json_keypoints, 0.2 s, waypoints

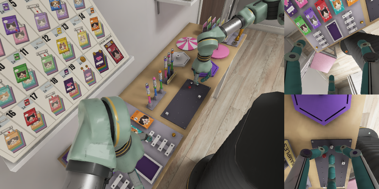R 451 -291 46, 0 0 -100, -85 52 0, 21, tips 0 -19 147, 16 9 147, -16 9 147. L 421 269 257, 0 0 -100, 0 -100 0, 142, tips 0 82 147, 71 -41 147, -71 -41 147. Camera 282 303 699, 45 -42 -79, -79 -59 -14
{"right": {"points": [450.5, -291.0, 165.8, 468.2, -301.4, 45.7, 433.1, -279.9, 45.8], "thumb": [0.0, -19.0, 146.8], "index": [15.8, 9.1, 146.8], "middle": [-16.0, 9.3, 146.7]}, "left": {"points": [420.9, 269.0, 377.1, 420.7, 188.0, 257.0, 420.6, 350.1, 257.1], "thumb": [0.0, 82.0, 146.6], "index": [71.1, -41.0, 146.5], "middle": [-71.1, -41.0, 146.5]}}

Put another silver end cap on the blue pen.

{"right": {"points": [450.6, -290.5, 163.9, 468.8, -300.8, 43.9, 433.0, -279.8, 43.8], "index": [16.0, 9.3, 146.9], "middle": [-16.2, 9.6, 146.9]}, "left": {"points": [420.6, 269.2, 377.1, 420.4, 188.2, 257.1, 420.4, 350.3, 257.2]}}
